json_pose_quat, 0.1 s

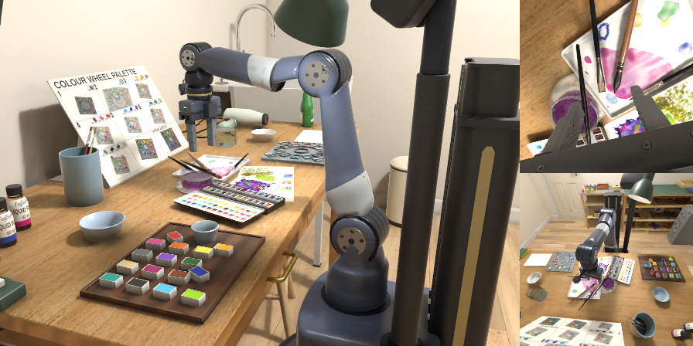R 490 -69 93, -1 -1 -100, -27 -96 1, 60. Base. Camera -57 970 402, 33 -89 -32, -94 -35 -1
{"arm": {"position": [0.490, -0.069, 0.093], "rotation": [0.004, 0.991, -0.134, -0.003], "gripper": 0.060}, "base": [0.000, 0.000, 0.000]}

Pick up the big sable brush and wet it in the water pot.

{"arm": {"position": [0.504, -0.048, 0.089], "rotation": [-0.001, 0.980, -0.200, -0.003], "gripper": 0.030}}
